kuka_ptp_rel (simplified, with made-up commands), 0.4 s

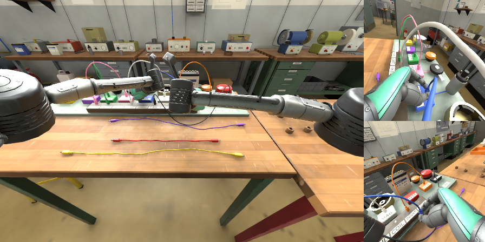R joints 104 25 -89 106 34 -96 154, 613 -11 971, 64 37 -68, 50 -87 0, 2, tips 12 32 125, 16 54 126, 7 44 67, -10 41 60, -22 41 54. L joints 111 18 -111 62 49 -80 159, 772 195 929, 73 -2 -68, -1 -100 2, 0, tips 14 -35 125, 16 -57 126, 6 -44 67, -10 -41 60, -21 -40 54. Torso joints 170. Base. Head 0 27. Camera 188 0 1222, 77 0 -64, 0 -100 0

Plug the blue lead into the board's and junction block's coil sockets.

R: PTP_REL {A1 0.01, A2 0.03, A3 0.01, A4 0.05, A5 0.00, A6 -0.02, A7 0.01}
R: GRIP(0.0)
L: PTP_REL {A1 -0.01, A2 0.05, A3 0.00, A4 0.08, A5 -0.04, A6 -0.01, A7 0.04}
L: GRIP(0.3)
L: SET_thumb({thumb_x -0.1, thumb_y -7.7, thumb_z -3.0})
L: SET_index({index_x 1.6, index_y 6.9, index_z -2.4})
L: SET_middle({middle_x 0.0, middle_y -1.0, middle_z -0.9})
L: SET_ring({ring_x -0.8, ring_y -0.2, ring_z -1.3})
L: SET_little({little_x -0.4, little_y -0.9, little_z -2.1})
